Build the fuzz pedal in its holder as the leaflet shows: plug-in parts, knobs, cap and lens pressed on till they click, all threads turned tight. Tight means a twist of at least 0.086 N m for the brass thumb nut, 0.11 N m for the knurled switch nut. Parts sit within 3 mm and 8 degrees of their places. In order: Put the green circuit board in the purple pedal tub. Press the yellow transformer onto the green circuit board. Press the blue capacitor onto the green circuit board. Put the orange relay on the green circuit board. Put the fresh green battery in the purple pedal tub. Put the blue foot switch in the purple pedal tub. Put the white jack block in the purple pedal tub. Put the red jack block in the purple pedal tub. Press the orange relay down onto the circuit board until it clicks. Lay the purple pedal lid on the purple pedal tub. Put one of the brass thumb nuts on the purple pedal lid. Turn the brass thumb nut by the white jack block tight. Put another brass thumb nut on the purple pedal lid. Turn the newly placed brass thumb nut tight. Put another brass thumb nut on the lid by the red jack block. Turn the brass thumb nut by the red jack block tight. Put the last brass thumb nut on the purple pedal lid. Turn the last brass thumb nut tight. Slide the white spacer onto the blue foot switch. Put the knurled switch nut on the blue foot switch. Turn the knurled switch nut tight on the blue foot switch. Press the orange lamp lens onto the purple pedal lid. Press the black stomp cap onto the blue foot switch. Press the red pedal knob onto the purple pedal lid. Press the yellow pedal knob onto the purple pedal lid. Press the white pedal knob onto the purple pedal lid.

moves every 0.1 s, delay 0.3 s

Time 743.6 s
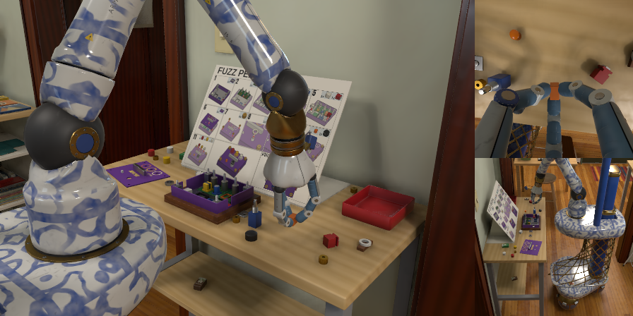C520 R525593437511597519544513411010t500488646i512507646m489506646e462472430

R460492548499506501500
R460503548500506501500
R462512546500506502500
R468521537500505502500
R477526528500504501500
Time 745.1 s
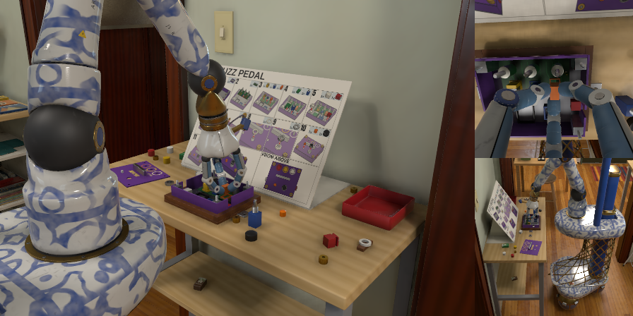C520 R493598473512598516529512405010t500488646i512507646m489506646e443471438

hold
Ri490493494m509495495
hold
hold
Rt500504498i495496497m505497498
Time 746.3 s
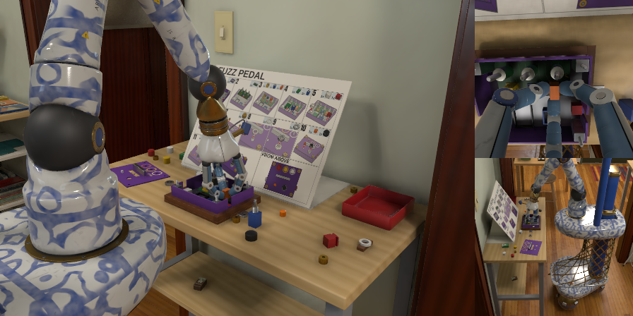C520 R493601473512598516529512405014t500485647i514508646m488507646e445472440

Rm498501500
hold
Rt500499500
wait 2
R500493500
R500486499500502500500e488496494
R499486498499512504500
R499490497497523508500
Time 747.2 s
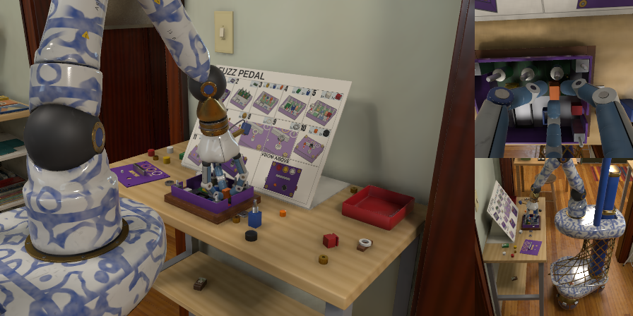C520 R494600473512598516529512405020t500482646i516509646m485509646e444472440

R499494496495530509500
R499498495494533508500
R499501496494533507500
R499503496494531507500
R499504497496519504500
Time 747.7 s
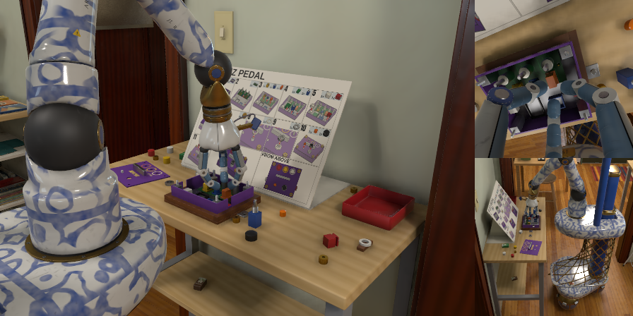C520 R493595471506599508492509401021t500482646i516509646m484509646e438472442

R500505499498507501500
R500506499
R500506500
R500506500
R500507499t500498501
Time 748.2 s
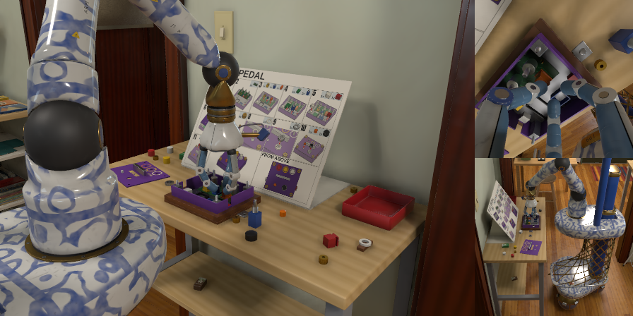C520 R492597469500600500457500410020t500482646i516509646m484509646e435479453

Rt500496502
Rt500495503
R499501499t500494504
R499497499t500493505
R499493500
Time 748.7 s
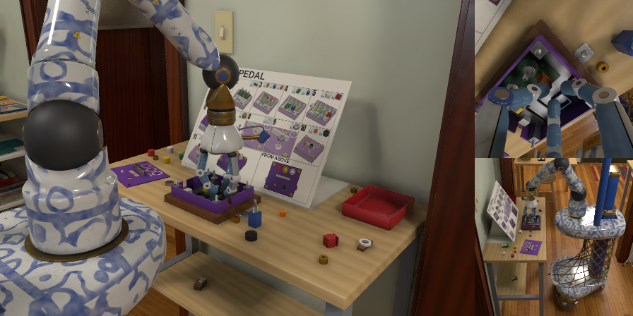C520 R493598470501600501457501410018t500485644i516509646m484509646e436479453

R500491500t500495502
R500493500t500500499
Rt500503498
R500500500
hold
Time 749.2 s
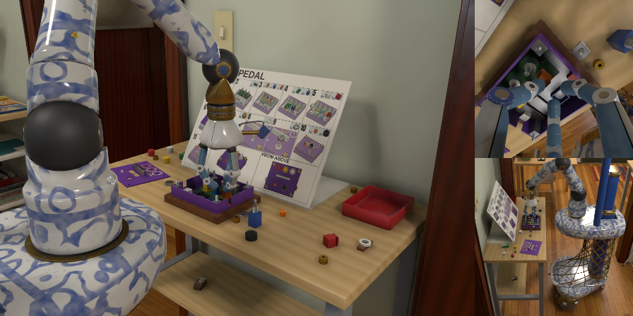C520 R492595469501600500457500410023t500478648i516509646m484509646e435478451

R500498500t500498500i503502501m497502501
R499490502500499500500t500492500i508504500m492505500
R497481506500498500500t500490500i509505500m490506500
R491472517500496500500m493504500
R484466530499493500500
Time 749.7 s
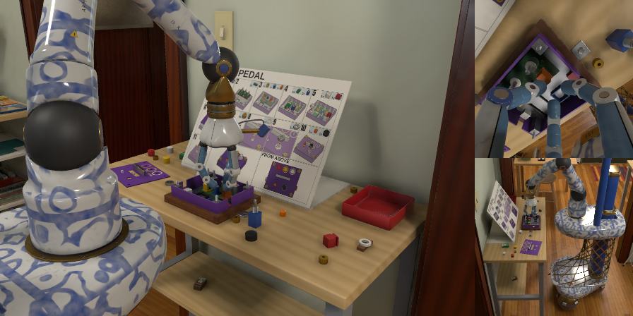C520 R492594470500600500457500410024t500480647i517510647m483510647e434477451

R478468543498489499500
R474474552497487499500
R471481557497486499500
R470486558497485499500
R470491559497484500500
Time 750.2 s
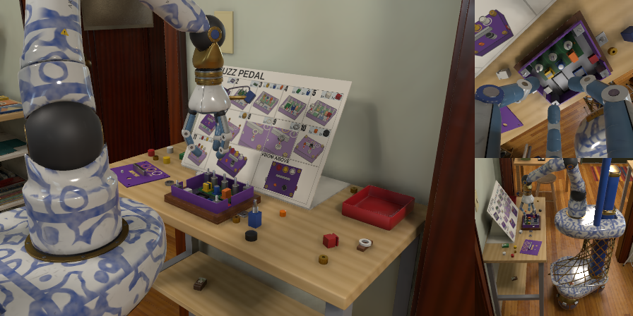C520 R483577488502600498472498404042t500471647i525514646m475515646e424475446

R470495560498484500500
R471499561498484500500
R471502561497484500500
R472508562497483500500
R474513561497482500500
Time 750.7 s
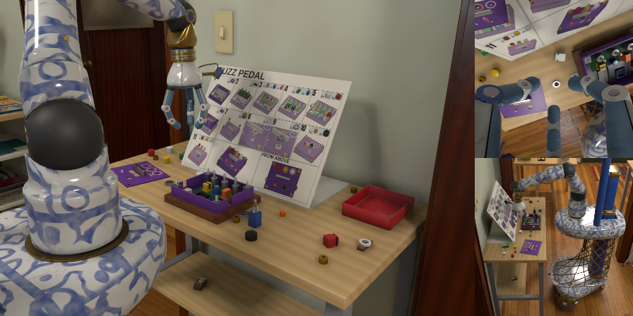C520 R468573516505600493498493400043t500471647i525515646m475515646e419483456

R479522559497482501500
R485531554497482501500
R496540535498485502500
R507543515499490502500
R512534501500495501500
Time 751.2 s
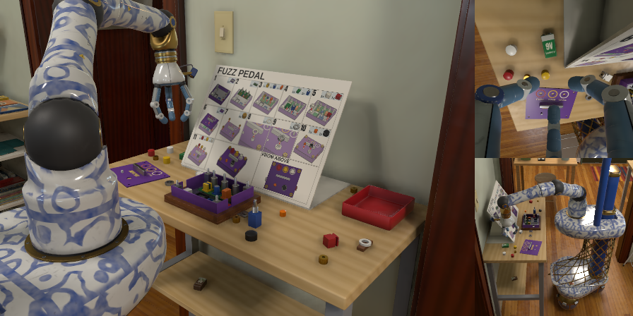C520 R454582550509599486532484407043t500471647i525515646m475515646e425513481

R512523495
R507511495501499500500e495500500
hold
hold
hold
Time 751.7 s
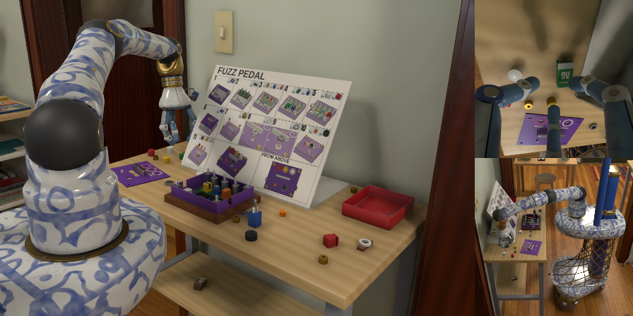C520 R458597552509599486542483411043t500471647i525515646m475515646e428521485

R505506496
R509512493
R509514493
R506513494
R504510496
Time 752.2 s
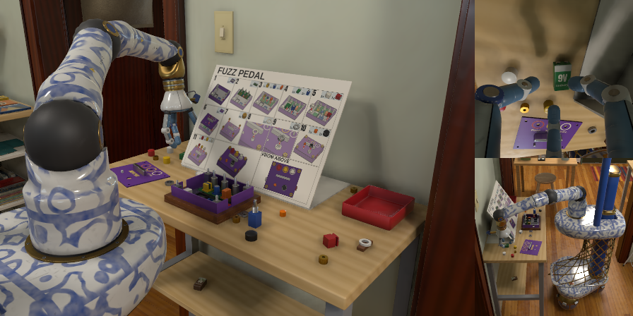C520 R460600551509599486542484411043t500471647i525515646m475515646e427521484

R502507498
R502506499
R501504499
R500502499
hold
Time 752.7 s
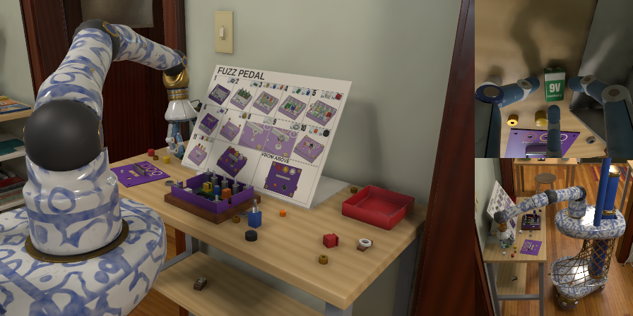C520 R462605549509599486542484411043t500471647i525515646m475515646e427522485

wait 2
Rt500505500i496498500m504498500
hold
Rt500505500i496498500m504497500
Rt500505500i496498500m504497500
Rt500505500i496498500m504497500
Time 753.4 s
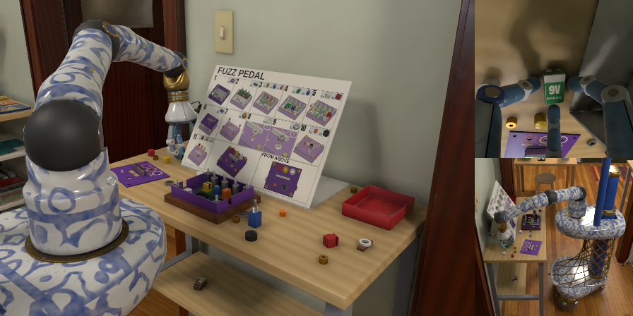C520 R462606549509599486542484411038t500473647i524514646m477514647e427522485

Rt500503500i498499500m504498500
Rt500502499i497498499m503498499
Rt500506497i493495496m507496496
Rt500509496i489493494m511494494
Ri489493495
Rm509495496
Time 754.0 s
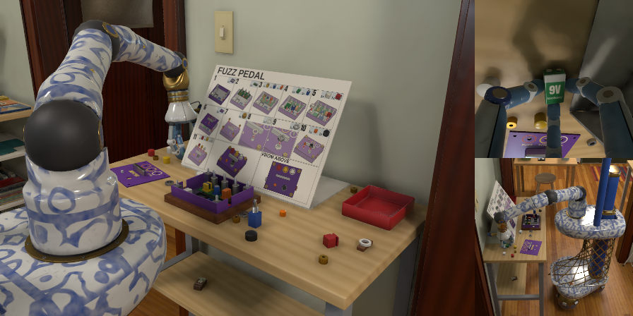C520 R462605549509599486542484411030t500478647i521512647m481511647e427522485

hold
Ri491493496
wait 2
R500497500
R499493501
R496489504
R493486506m507496497
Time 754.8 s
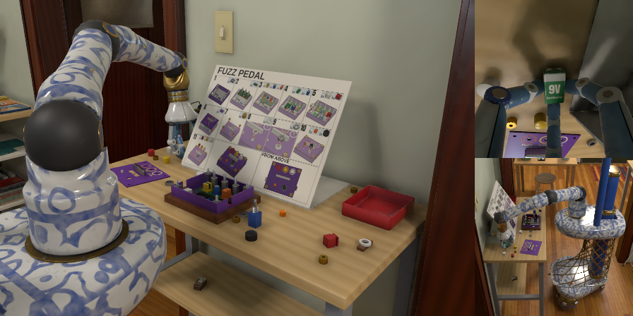C520 R462606549509599486542484411026t500479646i519512646m483510645e427522485

R491484508
R491484508
R494490505
hold
hold
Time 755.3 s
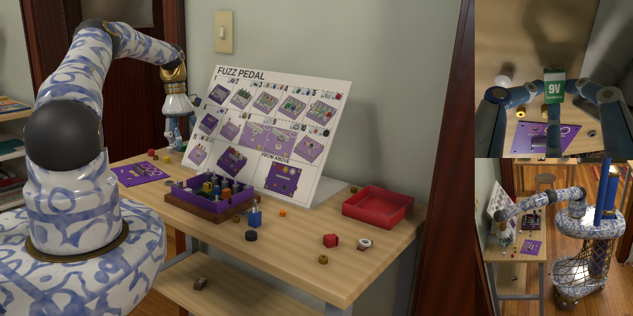C520 R459599552509599486542484411026t500479646i519511646m483510645e427521485

hold
R493496500i491492495
R485492497
R482490479501500500500
R483491459
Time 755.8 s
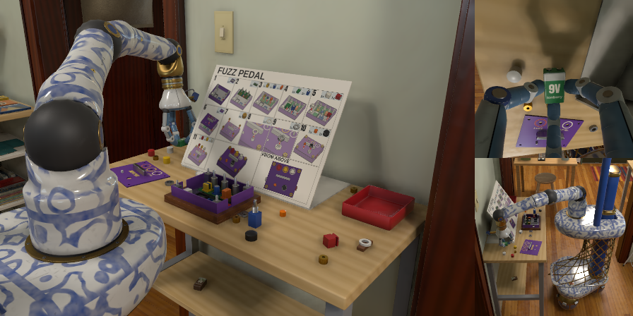C520 R457596553509599486542484411026t500479646i519511646m483510645e427521485

R486493443501500500500
R490496436501500500500e470452459
R493500434501500500500e477457458
R494502433e485462459
R496505433500500500500
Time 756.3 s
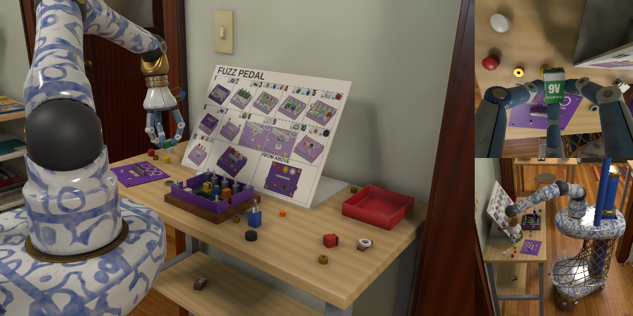C520 R449593531509599489542486410026t500479646i519511646m483510645e411499469

R497507435
R498510442500500499500
R499513452500500499500t500509496i491492496m506496498
R500515467
R500514481
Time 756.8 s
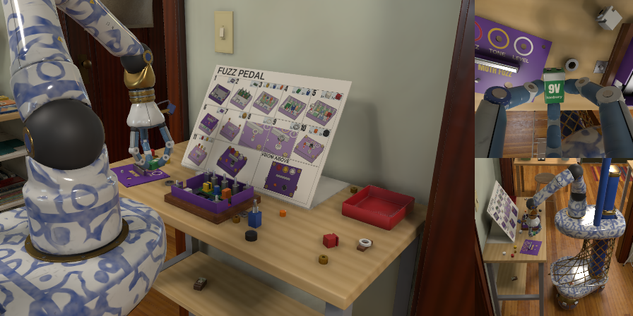C520 R447596496509599492542489410026t500479646i519511646m483510645e408481448

R500509492
hold
hold
hold
R500501500
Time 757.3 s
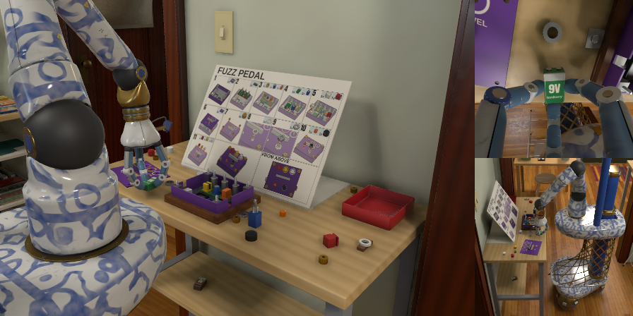C520 R447602486510599491542488410026t500479646i520511646m483510646e409480446

R500503500
R500505500
R500507500
R501506500
R500504500
R500502500
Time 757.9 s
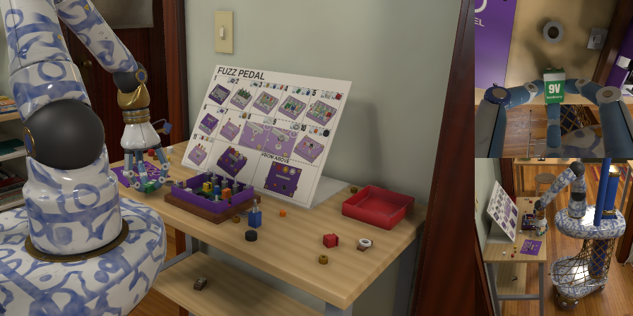C520 R447604486510599491542488410026t500479646i520511646m483510646e409481448

hold
hold
Rt500507497i493493496m504497498
Rt500502499i497498499m501499499
Rt500499500i501500500m499500500
Rt500499500i501501500m499501500
